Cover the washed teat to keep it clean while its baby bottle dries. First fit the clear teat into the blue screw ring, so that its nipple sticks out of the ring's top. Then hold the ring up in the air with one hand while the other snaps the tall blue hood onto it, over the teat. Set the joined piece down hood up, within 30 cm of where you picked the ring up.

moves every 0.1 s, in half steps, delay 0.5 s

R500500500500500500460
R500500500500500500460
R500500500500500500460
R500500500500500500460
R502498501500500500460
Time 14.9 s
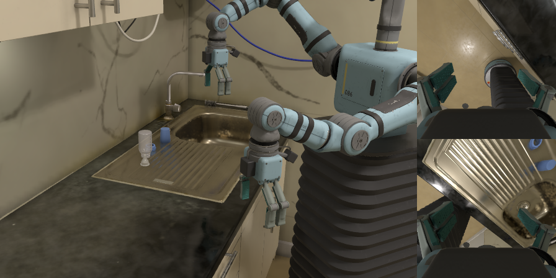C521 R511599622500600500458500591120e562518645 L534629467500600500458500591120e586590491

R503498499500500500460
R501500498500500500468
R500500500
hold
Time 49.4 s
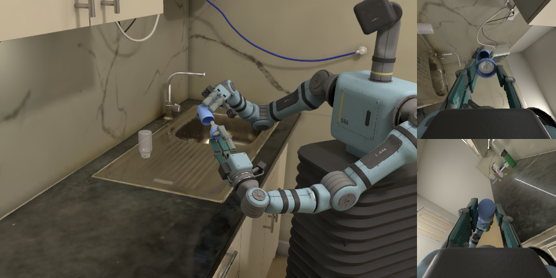C521 R504601566471502404439577520034e559637650 L513613542463455581519411459041e593638511

hold
hold
hold
hold
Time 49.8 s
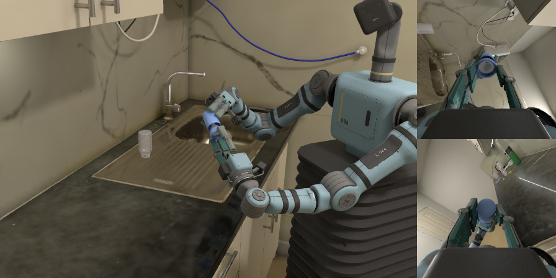C521 R507604560472500404439577518037e559641645 L513613542463455581519411459041e593638511

hold
R504500497
R506502494499502502500
R507504492
R506506490
R504508489
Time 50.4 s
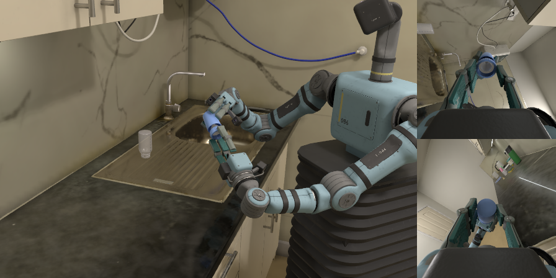C521 R507604560472501404439577518039e559641645 L513613542463455581519411459041e593638511

R505508487
R506506490
R506506490
R507506488
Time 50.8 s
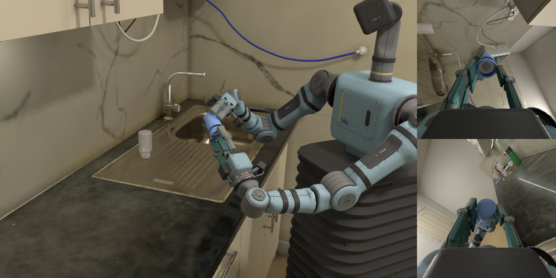C521 R508605558471500404438576519039e560643643 L513613542463455581519411459041e593638511

R507506488
R507506488
R504504489
R503504490
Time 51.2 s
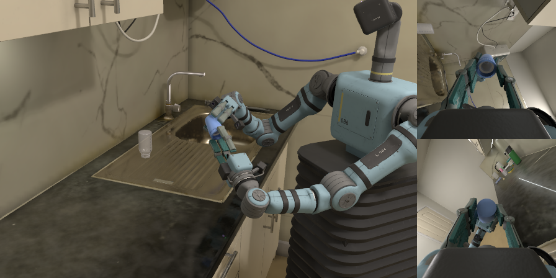C521 R509607556471500404438577519039e561645640 L514613542463455581519411459041e593638511

hold
R502500497
R499496502
R497496505
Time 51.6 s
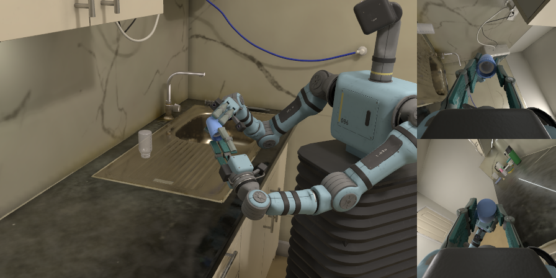C521 R509607555470500404438576519039e562646639 L514614541463455581519411459041e593638510

R498496508
R499496506
hold
hold
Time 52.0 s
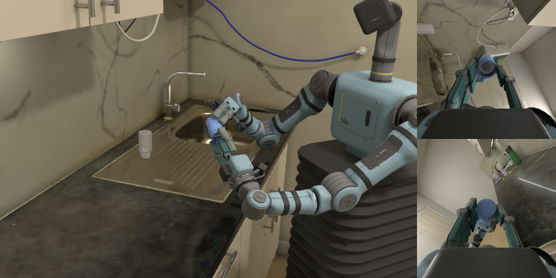C521 R509607556471500404438576519039e561646640 L514614541463455581519411459041e593638511

hold
L501500498500502500517
hold
hold
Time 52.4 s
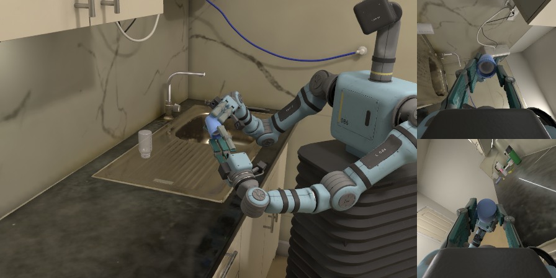C521 R509606557471500404438577519039e561645641 L513613542462455581519411459041e593638511

hold
hold
hold
R499498502 L502502497
R497494510 L504504493
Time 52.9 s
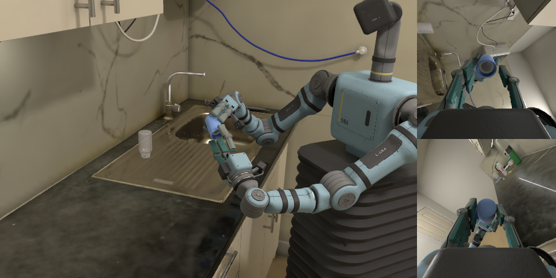C521 R509606557471500404438577519039e561645641 L513613542463455581519411459058e593637511

R489498519503502499500 L509508484
R477506528506506497500 L513514473
R466522536514510496500 L516518468
R457544540523516497500 L517520466
R450558543527522492500 L514516471
R446564550530524492500 L510510478
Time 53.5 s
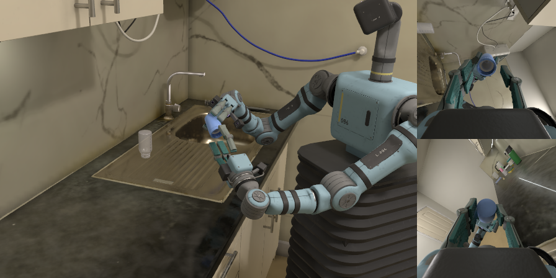C521 R508606559471501404439577519039e560643644 L514614540463455581519411459058e593638510

R447566557532526493500 L505506487
R450566564532526493500
R453562568530526492500
R455558571530528492500
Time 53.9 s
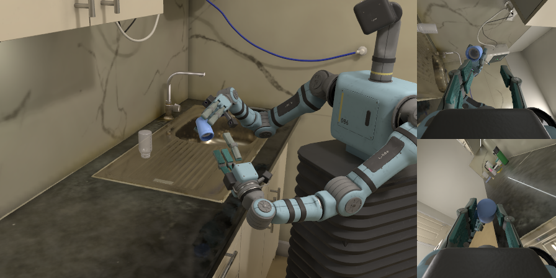C521 R499613567462515409444575536039e560639650 L517618533463455581519411459058e596640506

R457556577531530490500
R461550581530530492500
R464546585530528492500
R466542589529528493500
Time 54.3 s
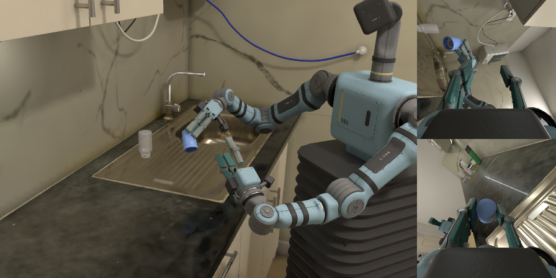C521 R489627580449535422456568559039e561636654 L518619532463455581519411459058e596640505

R470540593529530493500
R474534595529532493500
R478528596529532493500
R481524599528532495500
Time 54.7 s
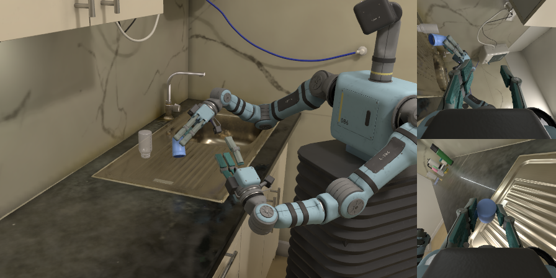C521 R479638598437555445476554581039e562633658 L518619532463455581519411459058e596640505

R485520600528530495500
R489514602527530497500
R490508603525532496500
R494504604527534497500
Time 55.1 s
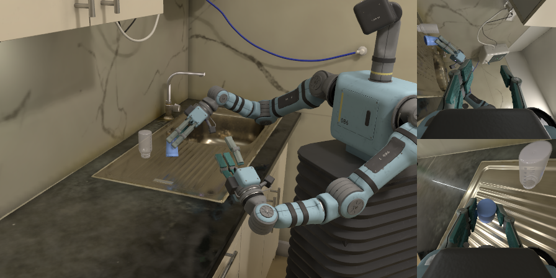C521 R474645616431565467494539592039e562630662 L518619532463455581519411459058e596640505

R499498603526534499500
R504494603526534499500
R502494598525530500500
R496496589522526501500
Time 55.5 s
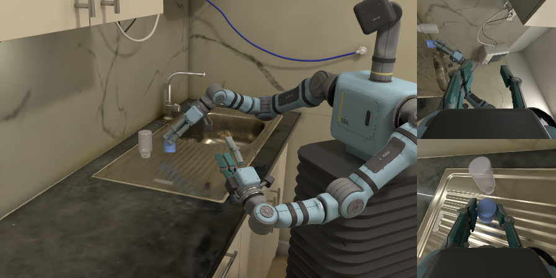C521 R471648640430571498518520596039e563627665 L518619532463455581519411459058e596640505

R485506567515520502500
R473520549509512500500
R470528529506506501500
R479528513
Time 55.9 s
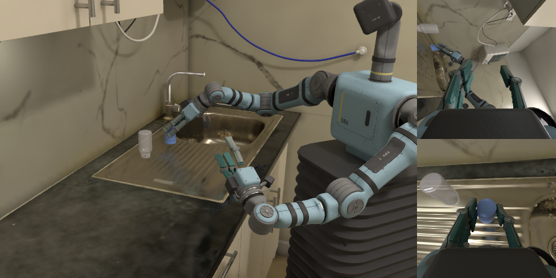C521 R471647658432570522536505593039e564624668 L518619532463455581519411459058e596640505

R488522505
R496512500
R500506500
hold
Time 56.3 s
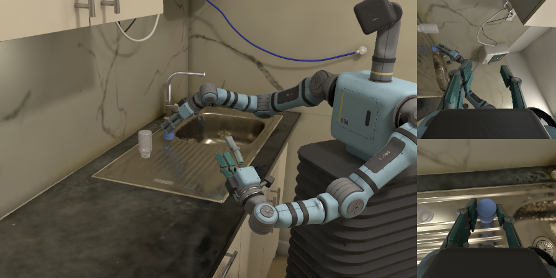C521 R466651670435568533545499589039e561626663 L518619532463455581519411459058e596640505

R500504500
hold
hold
R500500500
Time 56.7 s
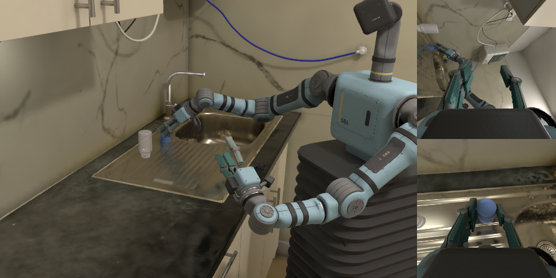C521 R465654670434567534545499589039e560628661 L518619532463455581519411459058e596640505

hold
hold
hold
R500500500500500500515
hold
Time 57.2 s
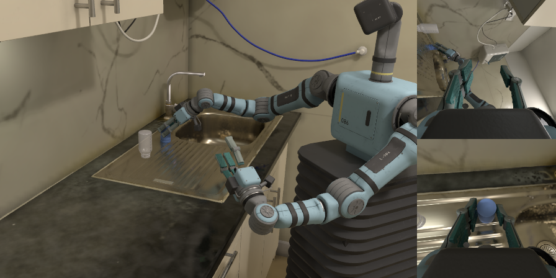C521 R465654670434567534545499589039e560628661 L518619532463455581519411459058e596640505

hold
R500500500
R503496499
R512488495
R522472489
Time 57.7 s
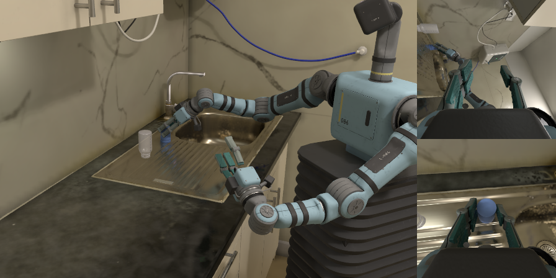C521 R465654670434567534545499589042e560628661 L518619532463455581519411459058e596640505

R535452483
R547436478
R550430476
R546438475
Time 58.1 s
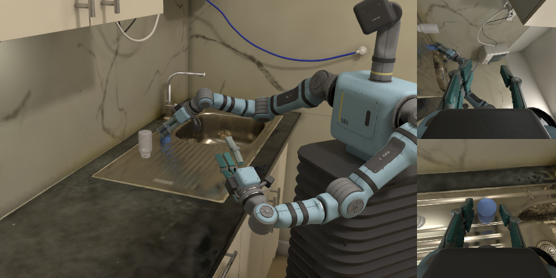C521 R465653670434567534545499589054e561628662 L518619532463455581519411459058e596640505

R534456480
R523472488
R509488496
hold
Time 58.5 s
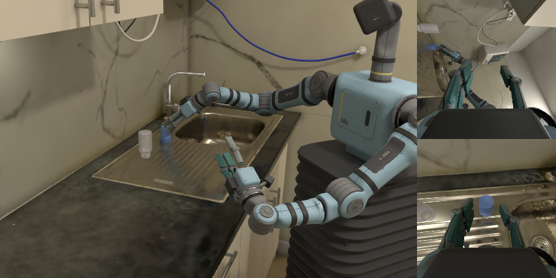C521 R473643666434567534545499589054e565619671 L518619532463455581519411459058e596639505

hold
hold
hold
hold
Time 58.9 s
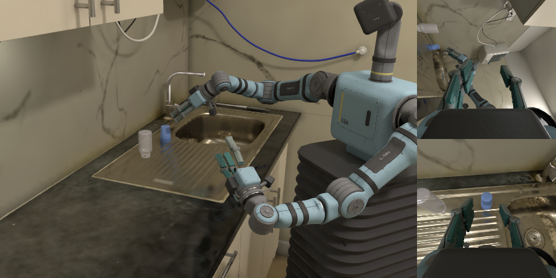C521 R480634663434567534545499589054e566613674 L518619532463455581519411459058e596640505

hold
hold
hold
hold
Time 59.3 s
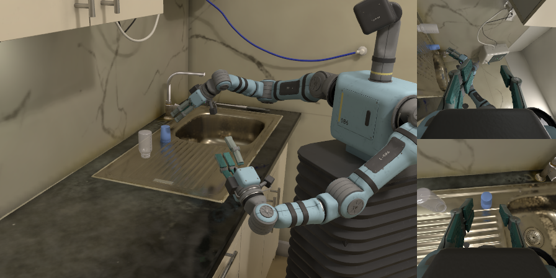C521 R479634663434567534545499589054e565613674 L518619532463455581519411459058e596640505

hold
hold
hold
hold
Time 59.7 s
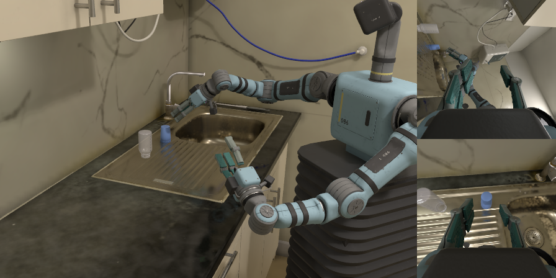C521 R479634663434567534545499589054e565613674 L518619532463455581519411459058e596640505

hold
hold
hold
hold
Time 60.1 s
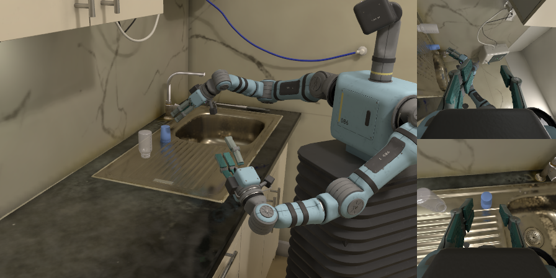C521 R479634663434567534545499589054e565613674 L518619532463455581519411459058e596640505

done
